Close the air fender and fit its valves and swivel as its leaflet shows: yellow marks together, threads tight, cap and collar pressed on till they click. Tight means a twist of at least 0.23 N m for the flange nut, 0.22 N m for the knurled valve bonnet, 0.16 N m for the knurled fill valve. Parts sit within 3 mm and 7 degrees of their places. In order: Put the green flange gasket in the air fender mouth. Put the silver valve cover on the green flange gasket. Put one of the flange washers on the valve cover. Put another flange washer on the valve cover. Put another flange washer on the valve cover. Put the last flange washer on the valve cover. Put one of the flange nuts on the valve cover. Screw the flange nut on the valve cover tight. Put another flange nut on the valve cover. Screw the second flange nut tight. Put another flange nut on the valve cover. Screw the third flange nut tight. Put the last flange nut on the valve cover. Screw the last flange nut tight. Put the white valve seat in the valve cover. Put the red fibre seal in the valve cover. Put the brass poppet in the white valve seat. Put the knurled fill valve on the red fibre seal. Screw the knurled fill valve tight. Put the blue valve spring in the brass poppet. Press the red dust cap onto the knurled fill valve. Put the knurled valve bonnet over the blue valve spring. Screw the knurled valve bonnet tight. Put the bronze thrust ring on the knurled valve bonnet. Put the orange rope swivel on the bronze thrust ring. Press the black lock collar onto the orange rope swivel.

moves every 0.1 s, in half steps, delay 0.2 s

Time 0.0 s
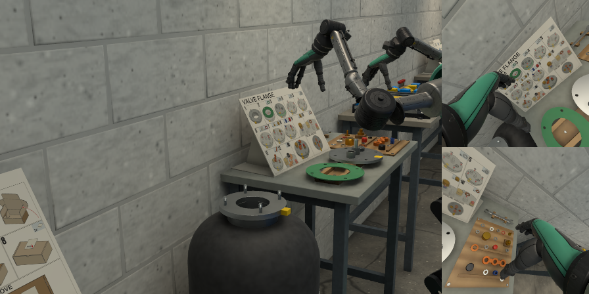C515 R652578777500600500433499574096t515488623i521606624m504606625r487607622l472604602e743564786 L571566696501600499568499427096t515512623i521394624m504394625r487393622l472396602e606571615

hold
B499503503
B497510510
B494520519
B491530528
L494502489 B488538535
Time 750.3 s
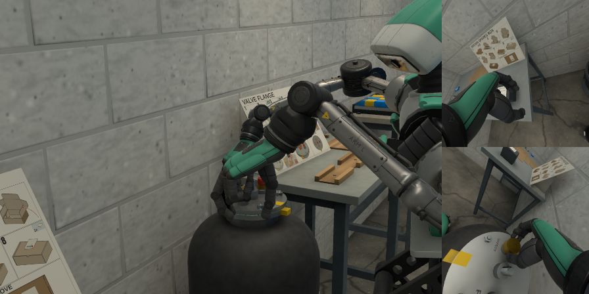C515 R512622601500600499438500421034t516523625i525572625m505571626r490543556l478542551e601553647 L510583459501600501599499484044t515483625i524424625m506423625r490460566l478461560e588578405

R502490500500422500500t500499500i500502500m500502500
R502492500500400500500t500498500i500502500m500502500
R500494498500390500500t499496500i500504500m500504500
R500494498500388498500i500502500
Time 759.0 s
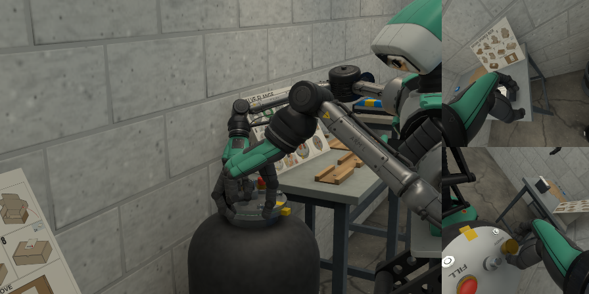C515 R512620601500600500497500400039t516520624i524575625m505574625r490543556l478542551e591556642 L511583459501600501599499484044t515483625i524424625m506423625r490460566l478461560e588578405

R500496500500388498500t499499500r500499504l500498504
R500498498502388498500r500498505l501499506
R500500498502388500500r500499504
R500500500502388500500r500498503l501499504e463488431
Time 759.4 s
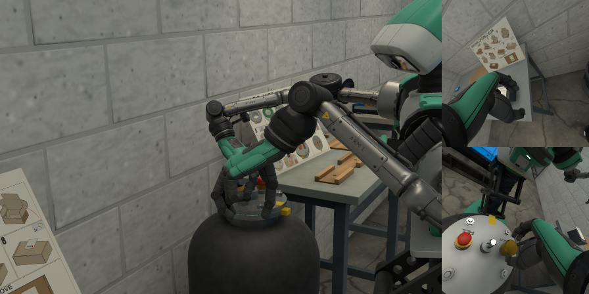C515 R512619601501600499570499428044t516517624i524577625m506576625r490542561l478540555e574559627 L510583459501600501599499484044t515483625i524424625m506423625r490460566l478461560e588578405

R500498502504388501500r500500502l500500502
R500496502504388501500r500500502l500500501
R500500502502386500500
R500500502502386500500
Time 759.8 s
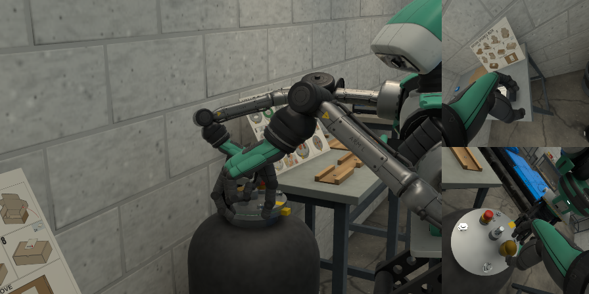C515 R512619601500600500600500500044t515517624i524577625m506577625r490540565l478539559e566558613 L510583459501600501599499484044t515483625i524424625m506423625r490460566l478461560e588578405

R498498502502388500500e516444511
R500498502502388502500e523430517
R500498500502388500500
R502498500500388500500
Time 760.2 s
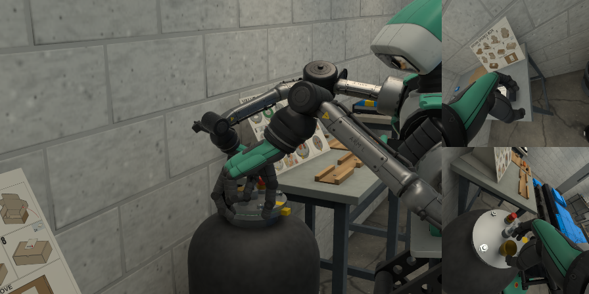C515 R511619601500600501569499572044t515517624i524577625m506577625r490540566l478539559e567550614 L510583459501600501599499484044t515483625i524424625m506423625r490460566l478461560e588578405

R502498500500390500500e546472556
R500498500500390500500
R500498500500388500500
R500498500498388500500
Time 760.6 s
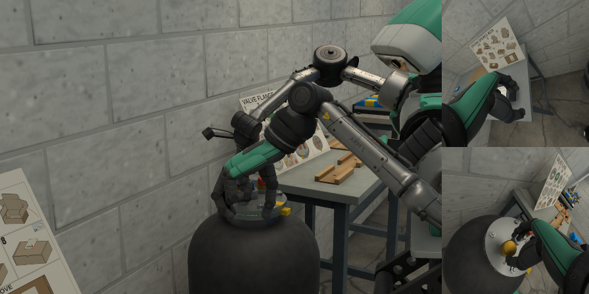C515 R512618601499600501496499600044t515517624i524577625m506577625r490540566l478539559e574540622 L510583459501600501599499484044t515483625i524424625m506423625r490460566l478461560e588578405

R502500500498390500500
R502506500498390502500
R502512500498390502500e580536569
R500514502498396502500e572546559
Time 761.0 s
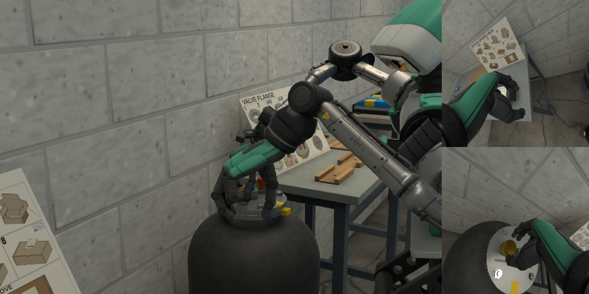C515 R512619601500600501425499566044t515517624i524577625m506577625r490540566l478539559e588538635 L510583459501600501599499484044t515483625i524424625m506423625r490460566l478461560e588578405

R499514504498404500500e557536542
R497508504498430502500
R498504502498466502500
hold
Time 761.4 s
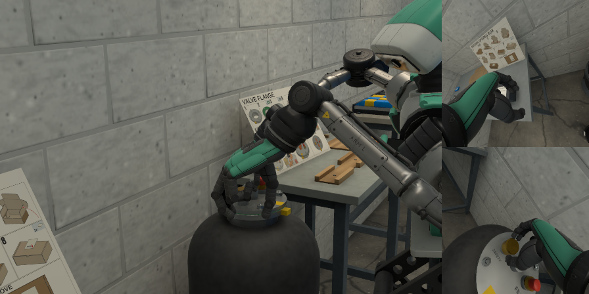C515 R512621601500600500400500500044t515517624i524577625m506577625r490540566l478539559e602545646 L511583459501600501599499484044t515483625i524424625m506423625r490460566l478461560e588578405

hold
Ri500499500
Rt500505500i500495500m500495500
hold
Rt500505500i500495500m500495500
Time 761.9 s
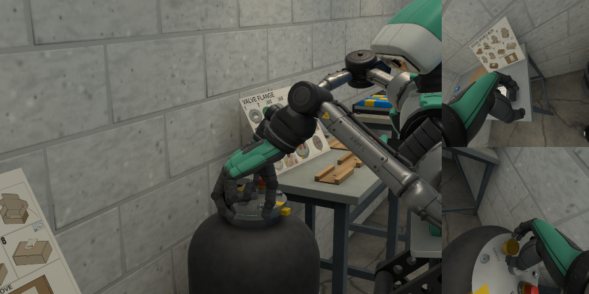C515 R512621601499600499400499492044t515517624i524576625m506577625r490540566l478539559e604546647 L510583459501600501599499484044t515483625i524424625m506423625r490460566l478461560e588578405

Rt500499500i500499500m500495500
Rt500503500i500498500m500499500
Rt500509498i500496499m500497499r500500498l501500499
Rt501515497i499493499m500495498r500500497l501500497
Rt501515497m500494498
R500500500500528500500t501515497i499492498m500493498r500500497e494512501
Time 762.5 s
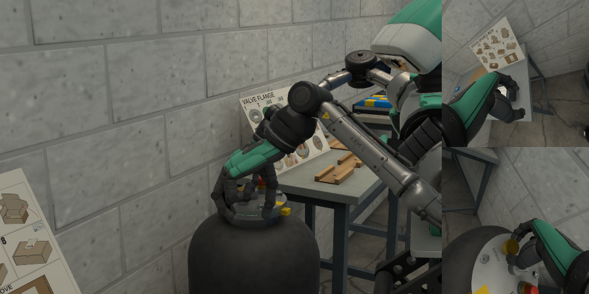C515 R511621601499600499400499492036t515521625i524572626m506572625r490540566l478539559e604546647 L510583459501600501599499484044t515483625i524424625m506423625r490460566l478461560e588578405

R500500500500570500500r500500497l501501498
R500500500502598500500l501501498
R500498500502608500500r500500497l500500498
R500500500502610500500l500500498
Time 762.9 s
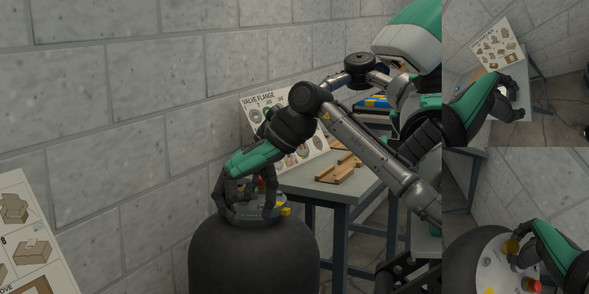C515 R512622601499600499401500514034t515522624i524571625m506571625r490540562l479540556e602547647 L511583459501600501599499484044t515483625i524424625m506423625r490460566l478461560e588578405

R498500500502610500500r500501497l500500498
R500498502502610498500
R500500502502610498500t502515497i499493499r500501498l500501498e427502428
R500500502502612498500
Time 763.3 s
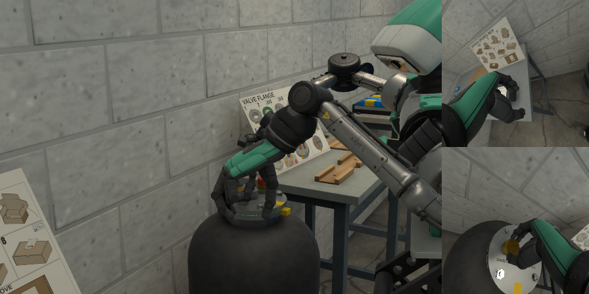C515 R512622601498600500439499579034t515522624i524571625m506571625r490540559l479540553e587547637 L511583459501600501599499484044t515483625i524424625m506423625r490460566l478461560e588578405

R500498502502612498500e446512434
R500500502500610498500t503516497r500501499l500501499e454504434
R500500502500610498500e460506437
R502500502500610498500e467508442
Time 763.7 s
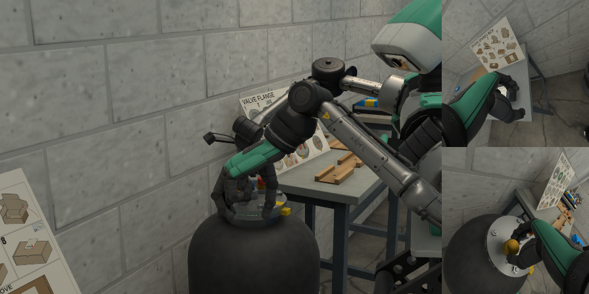C515 R512622601499600501513499599034t514521624i524570625m506571625r490541557l478541551e573549624 L511583458501600501599499484044t515483625i524424625m506423625r490460566l478461560e588578405

R502500502500612500500t506515497r500501499
R502500502500612502500
R502500502500612500500
R500500502500610500500
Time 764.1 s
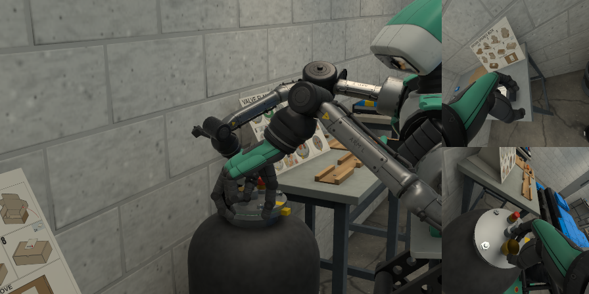C515 R512622601500600502579499562034t514521624i524571625m506571625r490542556l478542551e566551612 L510583459501600501599499484044t515483625i524424625m506423625r490460566l478461560e588578405

R500500502500610500500
R501500504500610500500
R501500504498610500500e528504553
R501500504498610502500
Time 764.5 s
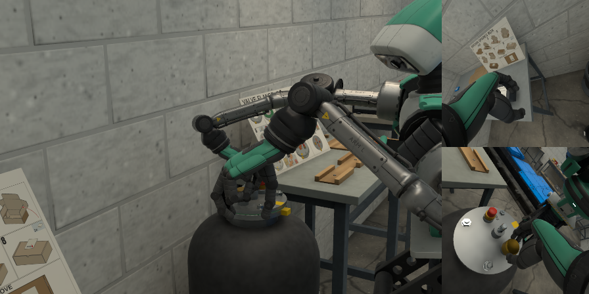C515 R512622601501600502599499488034t515522624i524571625m506571625r490543556l478542551e565559612 L510583459501600501599499484044t515483625i524424625m506423625r490460566l478461560e588578405

R501500504500612502500
R501500504500612502500
R501500504498612502500
R501500504498612502500
